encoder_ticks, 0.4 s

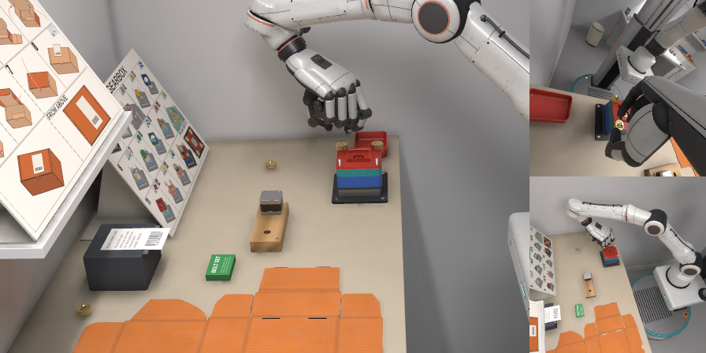R joints 31 46 57 -71 158 107, 517 -305 906, -3 3 -100, -89 46 4, 14, tips 24 41 154, 25 92 157, 9 61 105, -14 57 94, -30 55 84. Torso joints 405. Base. Camera 423 1434 1677, 13 -89 -44, -99 -11 -9
2399,2568,2698,1243,3846,3269,14,24,41,154,25,92,157,9,61,105,-14,57,94,-30,55,84,405,0,0,2048

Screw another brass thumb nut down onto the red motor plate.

2306,2714,2477,1050,3794,2915,14,24,41,154,24,91,157,9,62,105,-14,57,94,-30,55,84,405,0,0,2048
